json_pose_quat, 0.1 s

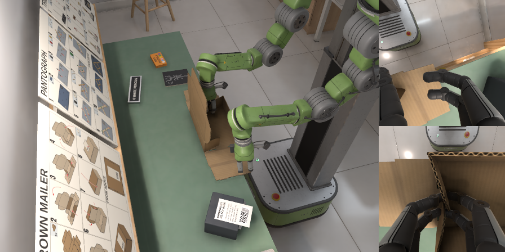R 481 -101 813, 1 1 -100, -1 100 1, 0, tips 18 2 141, 18 16 142, -18 7 140, -18 -7 142. L 441 263 834, -9 21 -97, 35 92 17, 66, tips 18 -21 115, 18 -103 129, -18 -104 128, -18 -17 119. Base. Camera 823 894 1919, -17 -63 -76, -96 27 -1
{"right": {"position": [0.481, -0.101, 0.813], "rotation": [0.004, -0.005, 1.000, 0.004], "gripper": 0.000, "thumb": [0.018, 0.002, 0.141], "index": [0.018, 0.016, 0.142], "middle": [-0.018, 0.007, 0.140], "ring": [-0.018, -0.007, 0.142]}, "left": {"position": [0.441, 0.263, 0.834], "rotation": [0.065, -0.173, -0.978, -0.097], "gripper": 0.066, "thumb": [0.018, -0.021, 0.115], "index": [0.018, -0.103, 0.129], "middle": [-0.018, -0.104, 0.128], "ring": [-0.018, -0.017, 0.119]}, "base": [0.000, 0.000, 0.000]}

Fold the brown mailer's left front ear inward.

{"right": {"position": [0.477, -0.102, 0.798], "rotation": [-0.001, -0.003, 1.000, 0.001], "thumb": [0.018, 0.011, 0.137], "index": [0.018, 0.007, 0.140], "middle": [-0.018, -0.001, 0.137], "ring": [-0.018, 0.001, 0.139]}, "left": {"position": [0.452, 0.242, 0.837], "rotation": [0.033, -0.093, -0.990, -0.101], "index": [0.018, -0.104, 0.127]}}
